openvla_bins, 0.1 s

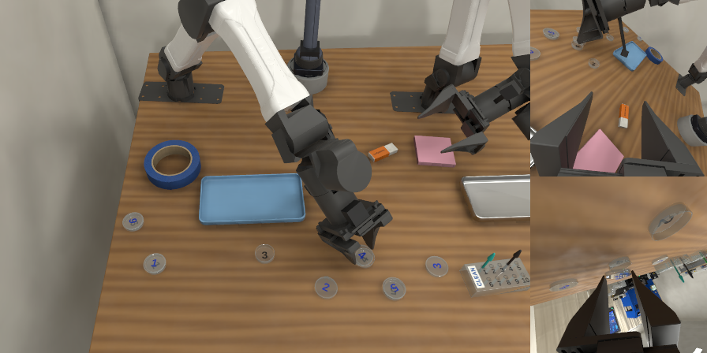R 163 129 757, 55 81 23, 78 -59 21, 38. L 315 -83 815, -86 50 13, -45 -85 28, 75. Camera 702, 0 -62 -78

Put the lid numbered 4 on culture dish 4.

130 128 129 128 128 128 123 128 128 128 128 128 128 255
